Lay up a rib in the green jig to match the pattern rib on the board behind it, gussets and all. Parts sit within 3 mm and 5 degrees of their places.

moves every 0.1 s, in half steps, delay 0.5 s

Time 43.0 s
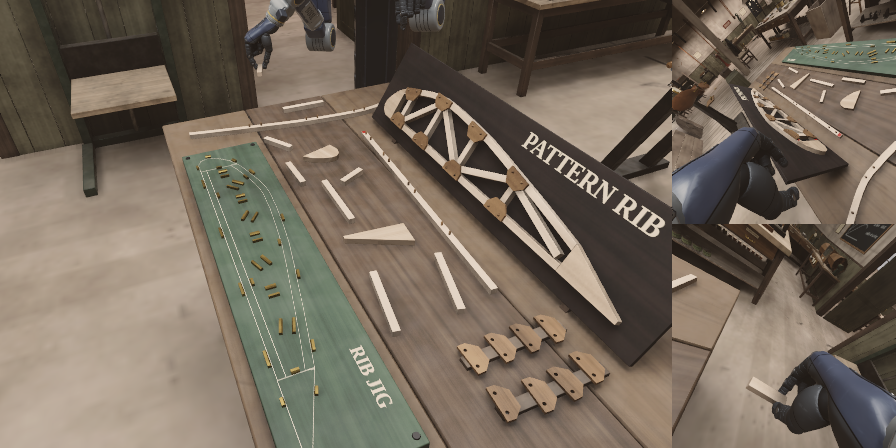C539 R441642627500600500400500499001t515536624i516560625m506545562r490542556l478541551e486641684 L543601583500600500486500599017t515476624i516431625m506456574r490460566l478461560e568612641

L594568508500478500500
L592568508500478498500
L588564506498478498500
L574554504498480500500
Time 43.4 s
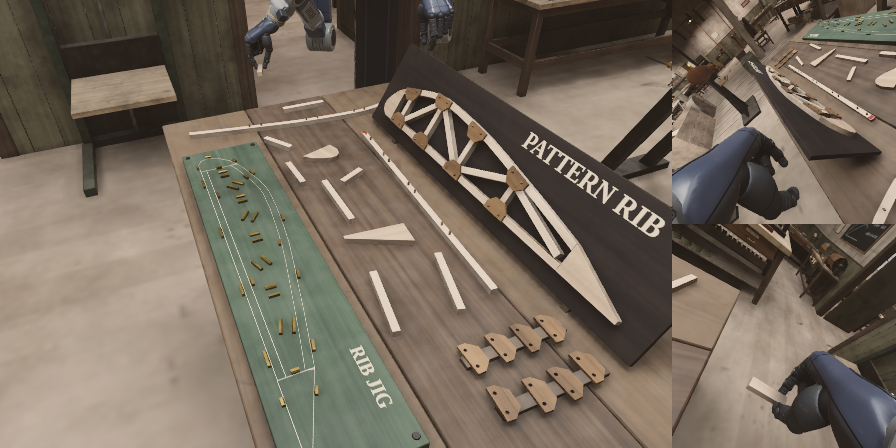C539 R441642627500600500400500499001t515536624i516560625m506545562r490542556l478541551e486641684 L560613584500600500472500596017t515476624i516431625m506456574r490460566l478461560e577624649

L558542504500484500500
L538528504500490500500
L524516504500494498500
L510506504
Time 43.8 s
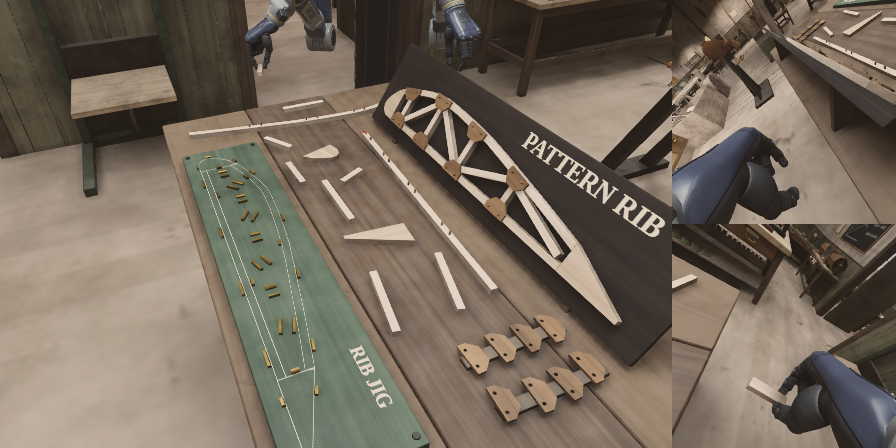C539 R441642627500600500400500499001t515536624i516560625m506545562r490542556l478541551e486641684 L583630585500600500454500589017t515476624i516431625m506456574r490460566l478461560e585632661

hold
L500498502
hold
hold
